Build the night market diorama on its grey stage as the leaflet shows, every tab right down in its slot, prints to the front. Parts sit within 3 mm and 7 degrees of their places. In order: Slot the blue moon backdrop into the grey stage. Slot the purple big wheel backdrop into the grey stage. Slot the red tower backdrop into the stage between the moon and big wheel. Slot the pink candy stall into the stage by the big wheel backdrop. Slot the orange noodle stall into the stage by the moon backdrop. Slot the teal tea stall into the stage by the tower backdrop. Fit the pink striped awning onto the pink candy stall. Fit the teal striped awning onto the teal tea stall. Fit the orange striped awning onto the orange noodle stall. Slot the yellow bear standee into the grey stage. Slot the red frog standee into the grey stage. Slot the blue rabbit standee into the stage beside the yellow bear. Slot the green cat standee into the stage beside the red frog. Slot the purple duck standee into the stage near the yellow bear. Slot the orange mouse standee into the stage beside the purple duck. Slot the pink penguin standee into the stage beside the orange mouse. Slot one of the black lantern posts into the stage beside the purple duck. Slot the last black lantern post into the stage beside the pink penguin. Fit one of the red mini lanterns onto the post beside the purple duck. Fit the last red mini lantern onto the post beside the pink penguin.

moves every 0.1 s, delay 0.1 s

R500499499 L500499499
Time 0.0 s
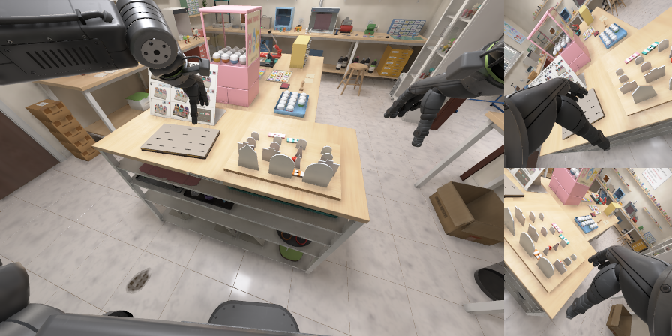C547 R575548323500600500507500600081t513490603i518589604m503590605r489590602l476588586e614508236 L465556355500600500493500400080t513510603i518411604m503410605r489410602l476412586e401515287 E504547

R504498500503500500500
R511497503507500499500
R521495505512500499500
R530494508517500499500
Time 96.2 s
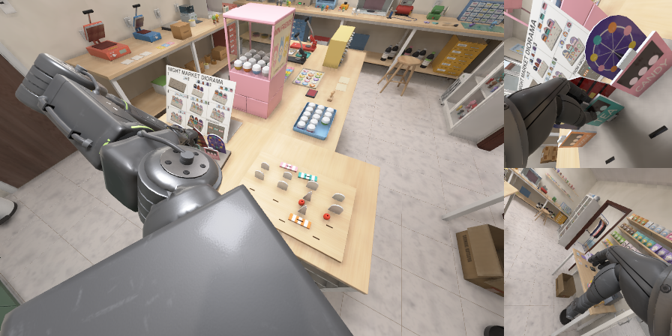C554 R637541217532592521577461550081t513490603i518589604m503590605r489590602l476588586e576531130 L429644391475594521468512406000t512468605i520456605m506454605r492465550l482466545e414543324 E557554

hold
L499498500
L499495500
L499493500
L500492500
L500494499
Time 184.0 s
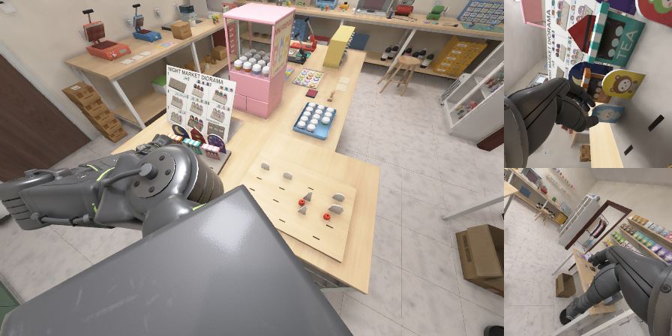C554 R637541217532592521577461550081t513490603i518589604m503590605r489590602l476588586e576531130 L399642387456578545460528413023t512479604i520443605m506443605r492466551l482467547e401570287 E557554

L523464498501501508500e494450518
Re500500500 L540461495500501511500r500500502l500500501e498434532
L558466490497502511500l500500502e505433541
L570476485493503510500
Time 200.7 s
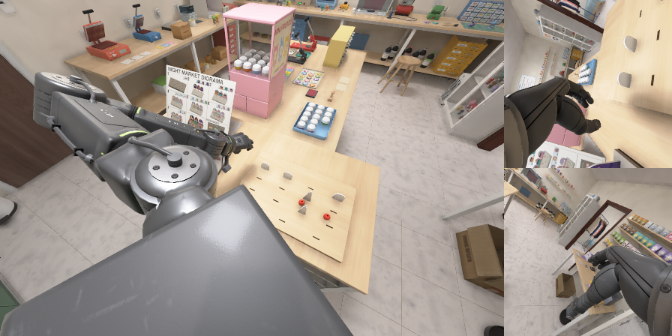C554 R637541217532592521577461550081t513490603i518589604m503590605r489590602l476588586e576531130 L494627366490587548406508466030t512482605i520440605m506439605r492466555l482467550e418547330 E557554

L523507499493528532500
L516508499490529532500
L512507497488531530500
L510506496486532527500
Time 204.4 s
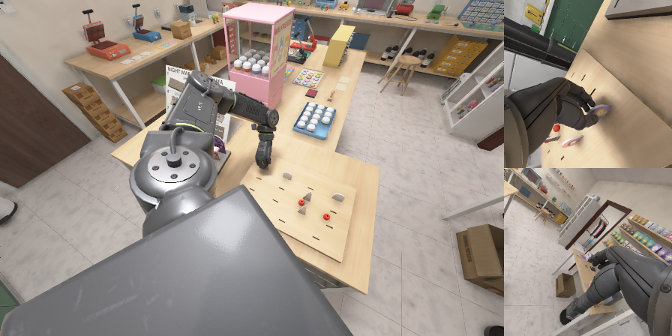C554 R637541217532592521577461550081t513490603i518589604m503590605r489590602l476588586e575531129 L514651366530595494547490588009t513471605i520449605m506451606r492466555l482467550e466562354 E557554

Lt500495500i500504500m500506500
L500498500t500495500i500505500
L500495499t500500499i500505500m499501499
L499492499i500505500
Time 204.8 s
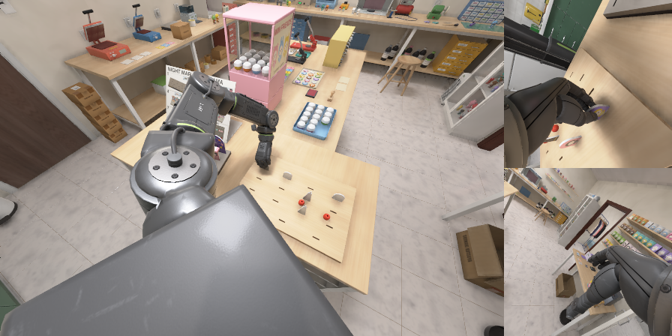C554 R637541217532592521577461550081t513490603i518589604m503590605r489590602l476588586e575531130 L514651366530595494547490588001t513469606i520454605m506455607r492466555l482467550e466562354 E557554

L499489499t500493498i499501499m499505498
L499486499t501488497i499501499m500506498r500500498l500500498
L499484499
L500483500t501490498i499503499r500500497
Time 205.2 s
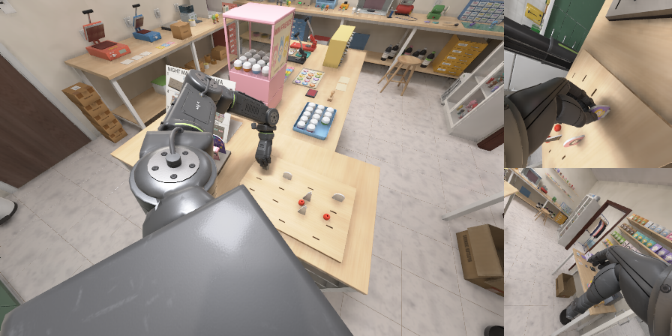C554 R637541217532592521577461550081t513490603i518589604m503590605r489590602l476588586e575531129 L514648366530595495547490588000t513468605i520454606m506456606r492466554l482467549e464561354 E557554

L500484500l501500498
L499487499t500492497r500500498
L499490499
L499493499m499506497r500499498l500500498
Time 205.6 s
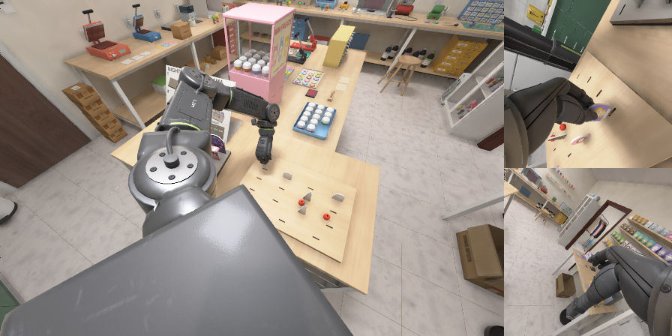C554 R637541217532592521577461550081t513490603i518589604m503590605r489590602l476588586e575531129 L514643366530595495547490588000t513467605i520453606m506456606r492466552l483467547e462559354 E557554

hold
hold
hold
hold
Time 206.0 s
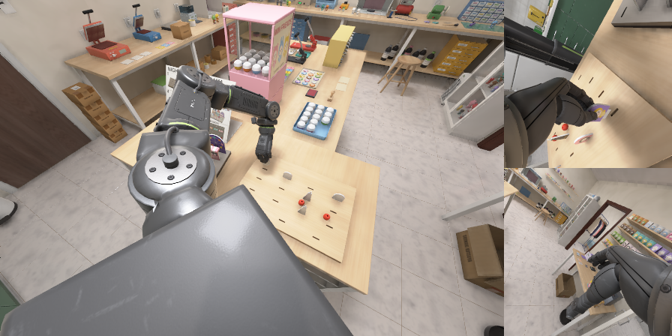C554 R637541217532592521577461550081t513490603i518589604m503590605r489590602l476588586e575531129 L514642366530595494547490588000t513468605i520454606m506456606r492466550l482467545e461559354 E557554

hold
hold
L499499499
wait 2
L498491499500498500500
L495483499500495500500
L489476499500490500500
L481474499500484500500
L468475499499475500500t499492498r500499499l500499499
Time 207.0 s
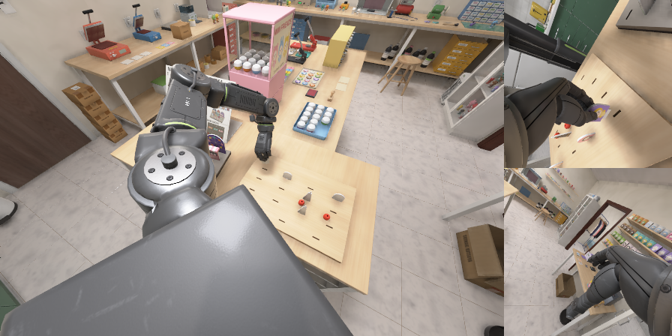C554 R637541217532592521577462550081t513490603i518589604m503590605r489590602l476588586e575531129 L512638366530595496543490590000t513468605i520454606m506456606r492466550l482467545e457557353 E557554

L456478500499466500500
L448482500498460499500
L444487501498457499500e435497462
L443490500498456499500e437500457
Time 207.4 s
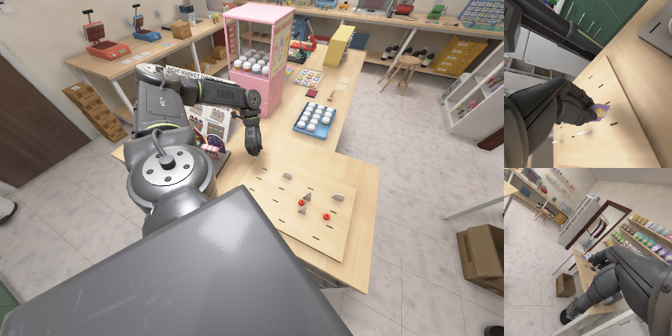C554 R637541217532592521577461550081t513490603i518589604m503590605r489590602l476588586e575531129 L498630367530595508505490599000t513468605i520454606m506456606r492465549l482466545e434554344 E557554

L444491500498456500500
L444492499499456499500
L444492500499456499500
L443492500499456499500
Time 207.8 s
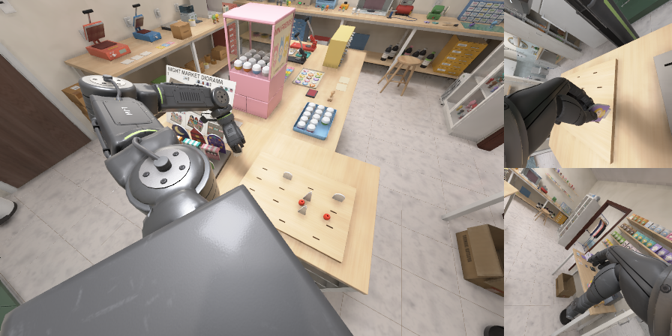C554 R637541217532592521577461550081t513490603i518589604m503590605r489590602l476588586e576531130 L482627367525595518462492592000t513468605i520454606m506456606r492465549l482466545e420554332 E557554

L443492501499456499500
L444492501499457499500
L444491501499457499500
L444491502500456499500
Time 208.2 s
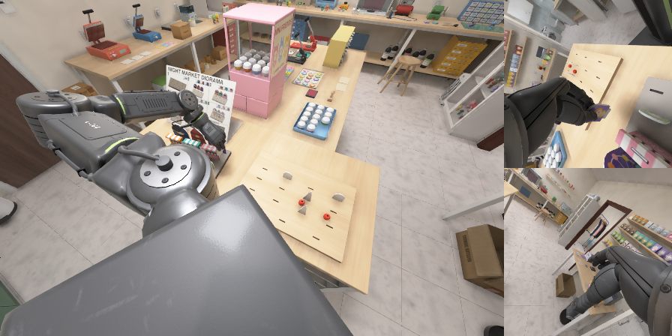C554 R637541217532592521577461550081t513490603i518589604m503590605r489590602l476588586e576531130 L462625368513595528419494558000t513468605i520454606m506456606r492465549l482466545e405552311 E557554

L444491502500456499500
L444492502500456499500
L444492502500456499500
L444492502500456499500
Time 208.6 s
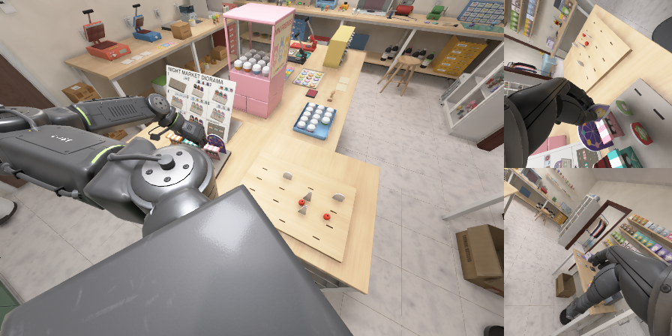C554 R637541217532592521577461550081t513490603i518589604m503590605r489590602l476588586e576531130 L443622369499595530401495513000t513468605i520454606m506456606r492465549l482466545e400549296 E557554

L444492503500456499500
L444495503501456499500
L444499503501456500500e500478482
L445507503501457500500e502477493
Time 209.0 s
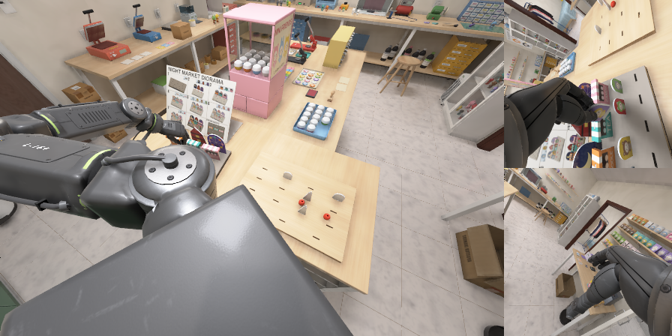C554 R637541217532592521577461550081t513490603i518589604m503590605r489590602l476588586e576531130 L425620370486595526407496464000t513468605i520454606m506456606r492465549l482466545e399543287 E557554

L448517503501459500500e503480503
L457532503501464500500e504488516
L468545503501470500500e504500526
L481551502501476501500e505506532
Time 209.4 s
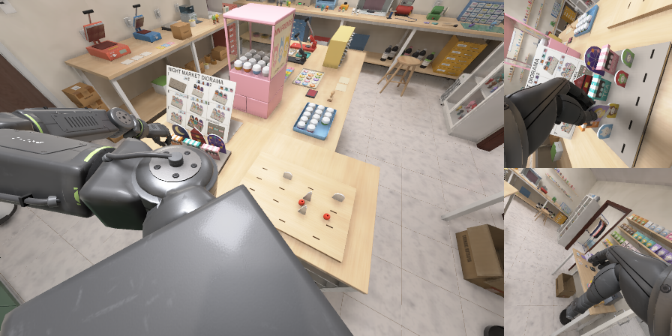C554 R637541217532592521577461550081t513490603i518589604m503590605r489590602l476588586e576531130 L408626371477596518432497427000t513468605i520454606m506456606r492465549l482466545e400540290 E557554

L491550501501482501500
L497540500501488501500
L501530500500493501500
L501518499
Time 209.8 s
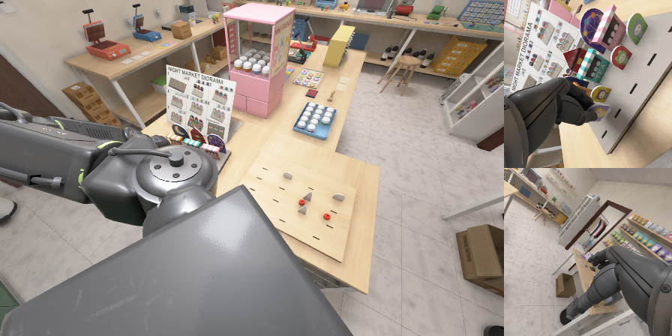C554 R637541217532592521577461550081t513490603i518589604m503590605r489590602l476588586e576531130 L405641371474595514448498415000t513468605i520454606m506456606r492465549l482466545e401543298 E557554

L501510499
hold
hold
hold
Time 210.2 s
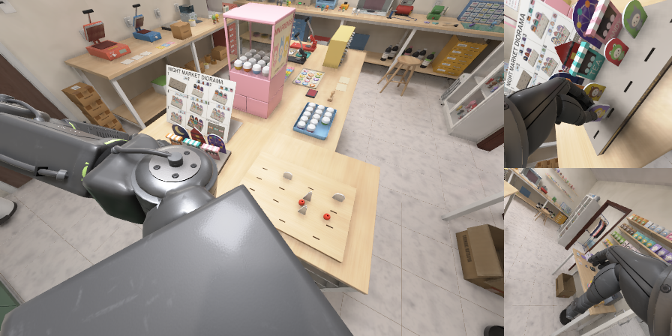C554 R637541217532592521577461550081t513490603i518589604m503590605r489590602l476588586e576531130 L405645371473595513449497414000t513468605i520454606m506456606r492465549l482466545e402544300 E557554

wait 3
L501500500
hold
L501500500
hold
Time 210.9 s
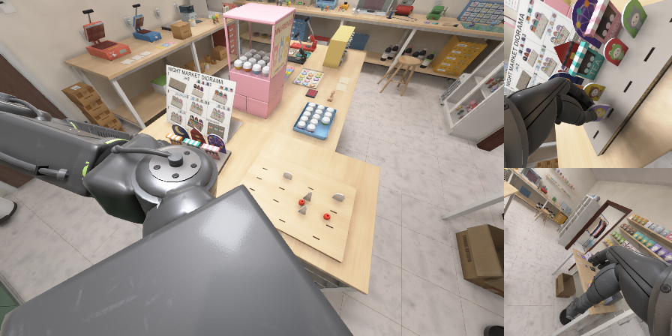C554 R637541217532592521577461550081t513490603i518589604m503590605r489590602l476588586e576531130 L405645371472595513449497414000t513468605i520454606m506456606r492465549l482466545e402544301 E557554

hold
L501501501499498500500
L501503502498497500500
L501505502
L501506502
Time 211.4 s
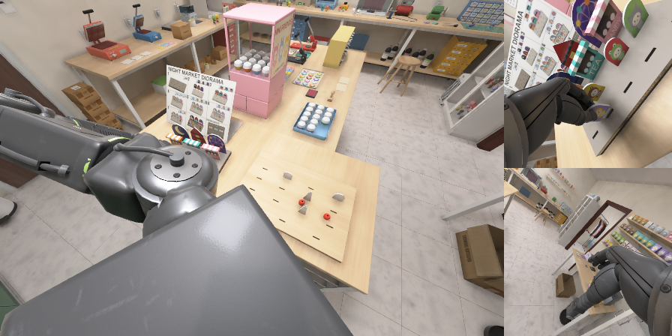C554 R637541217532592521577461550081t513490603i518589604m503590605r489590602l476588586e576531130 L405646372472595511451496413000t513468605i520454606m506456606r492465549l482466545e403543303 E557554

L500506501
L500505500
L500505499
L500505499
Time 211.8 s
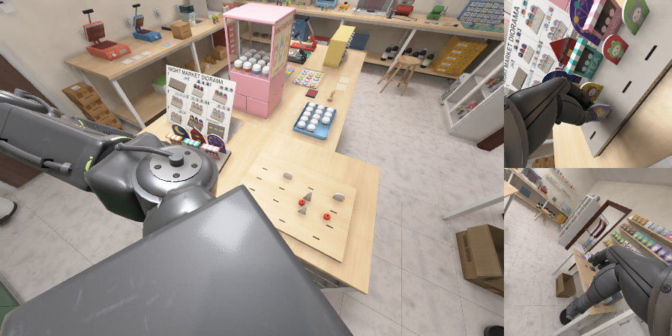C554 R637541217532592521577461550081t513490603i518589604m503590605r489590602l476588586e576531130 L405648372472595511452496413000t513468605i520454606m506456606r492465549l482466545e403545305 E557554

L500506500
L500507500
L500506500
L500504500
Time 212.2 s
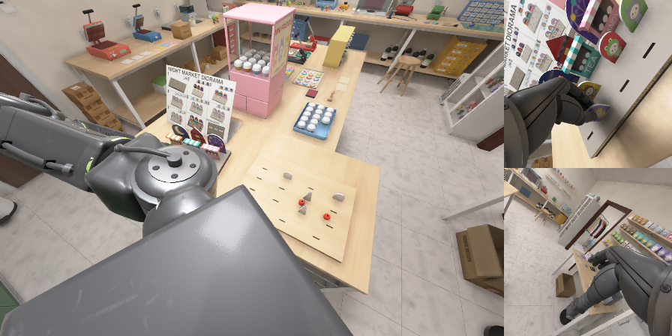C554 R637541217532592521577461550081t513490603i518589604m503590605r489590602l476588586e576531130 L405650372472595511452496413000t513468605i520454606m506456606r492465549l482466545e403546305 E557554

L500502499
L500502499
hold
hold
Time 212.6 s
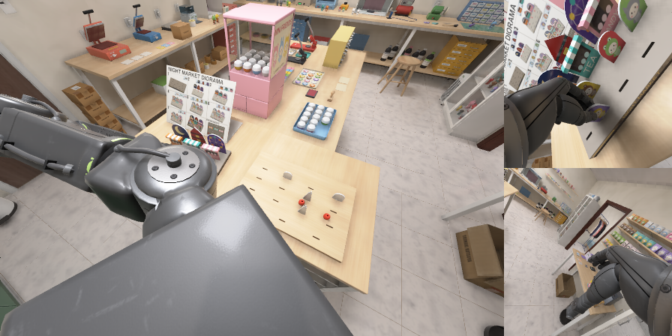C554 R637541217532592521577461550081t513490603i518589604m503590605r489590602l476588586e576531130 L405650372472595511452496413000t512468605i519454606m506456606r492465549l482466545e403547305 E557554

L500501500502500499500t500496499i500501500m500503499
L500500499505500498500t501500500i500499500m500500501
L500500499507500498500t500501500m500499500
L499499498508500497500t500502500i500498500m500498500
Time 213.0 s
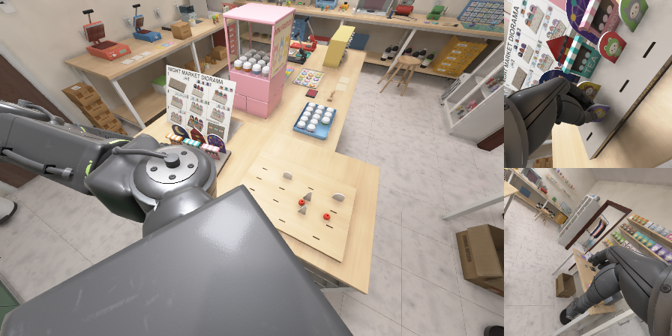C554 R637541217532592521577461550081t513490603i518589604m503590605r489590602l476588586e576531130 L405650372473595515452500412002t513469606i520453606m506455607r492465549l482466545e402549301 E557554

L499498498508500497500t500502500i500497500m500498499
L500496498508500497500t500503500i500497500m500497500
L500489498t500507499i500492499m500491499r500500502l500500501
L501481499t500511499i500488500m500487500r500500503l500501503
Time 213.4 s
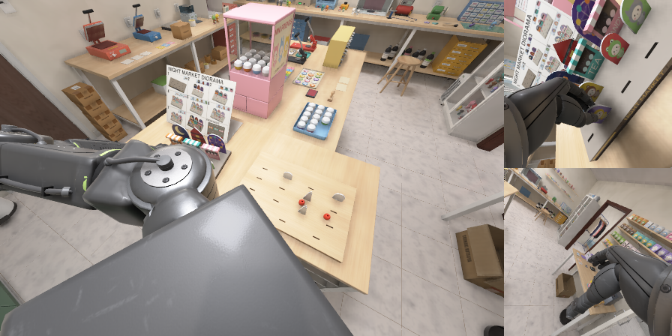C554 R637541217532592521577461550081t513490603i518589604m503590605r489590602l476588586e576531130 L405649372476594523452509413010t512473605i519449605m506451606r492465550l482466545e400555292 E557554

L503475499501502499500t500510499m500488499
L508474498500504500500i500494500l500500503
L517478496499509500500r500500502
L528484492498515500500
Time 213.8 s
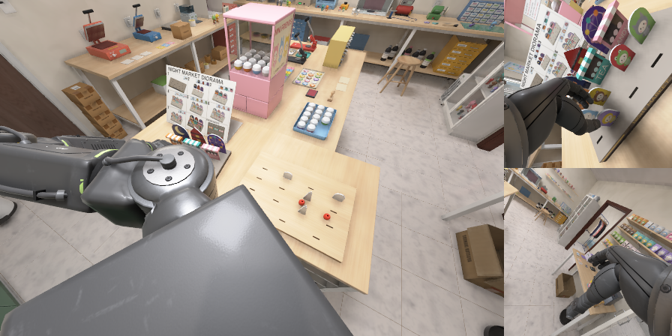C554 R637541217532592521577461550081t513490603i518589604m503590605r489590602l476588586e576531130 L407642372477594524450509414029t512482604i520439605m506440605r492465552l482467548e399550291 E557554

Re500500500 L547490488497524500500l500500501e499499490
L564493483496532501500r500501501e499501495
L576495480495538502500
L582496479495541503500t500499500
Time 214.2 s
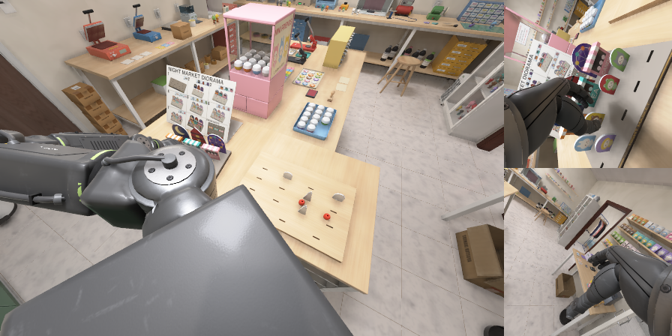C554 R637541217533592521577461550081t513490603i518589604m503590605r489590602l476588586e576531130 L425639367484595526425505434031t512483604i520439605m506439605r492466554l482467549e399548289 E557554

L584496479495542503500r500501501l501501501
L585496479495542503500
L585497478496542504500
L585497478496542504500e520490557
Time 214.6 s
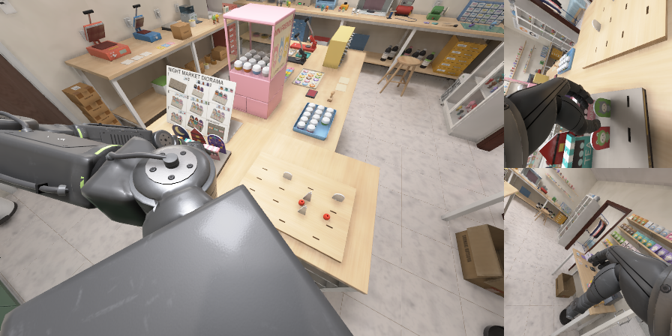C554 R637541217533592521577461550081t513490603i518589604m503590605r489590602l476588586e576531130 L453638361492596527403499475030t512482604i520439605m506439605r492466555l482468550e401546300 E557554

L585497477497542504500e527491563
L585497477497542505500e533497565
L585497476498542505500
L585497476498541505500
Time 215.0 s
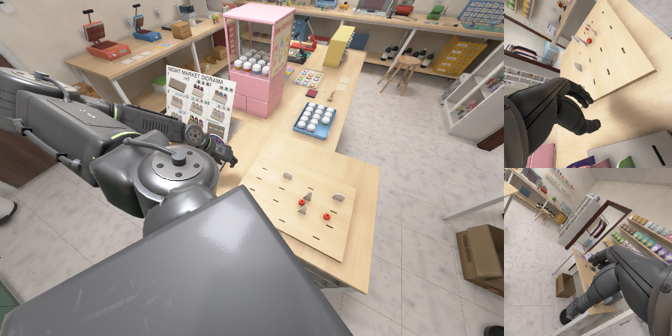C554 R637541217532592521577461550081t513490603i518589604m503590605r489590602l476588586e576531130 L480636354499596526403493522030t512482604i520439605m506439605r492467555l482468550e411544320 E557554

L585497476499541505500
L585497477500541505500
L584496477501541505500
L584496477502541505500
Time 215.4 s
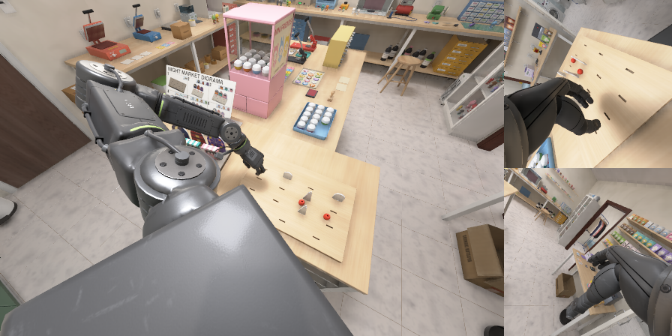C554 R637541217532592521577461550081t513490603i518589604m503590605r489590602l476588586e576531130 L508636346504597525423487563030t512482604i520439605m506439605r492467555l482468550e428551339 E557554

L584495477503541504500
L583495477504541504500
L583495477504541504500e596519528
L583495477504541503500e600516518
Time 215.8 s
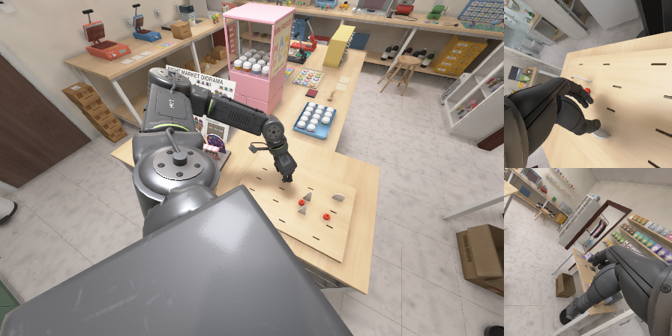C554 R637541217532592521577461550081t513490603i518589604m503590605r489590602l476588586e575531130 L535635339511596525460481590030t512482604i520439605m506439605r492467555l482468550e455560352 E557554

L583495477505541503500
L583495477505541502500
L583496477506541502500
L581497477506540501500
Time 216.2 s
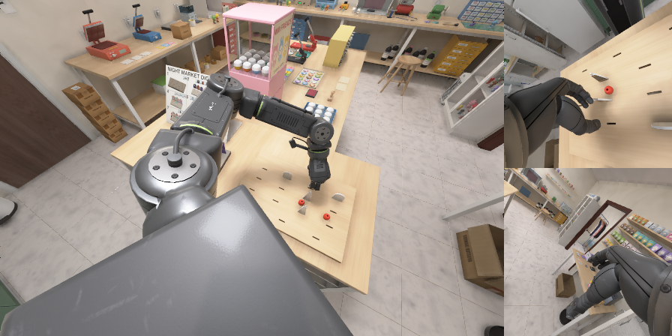C554 R637541217532592521577461550081t513490603i518589604m503590605r489590602l476588586e575531129 L562634333518596523506476597030t512482604i520439605m506439605r492467555l482468550e488564353 E557554

L571504479505536500500e588505468
L559512483504530500500e577502464
L540518488504521499500e554503470
L524519494503513499500
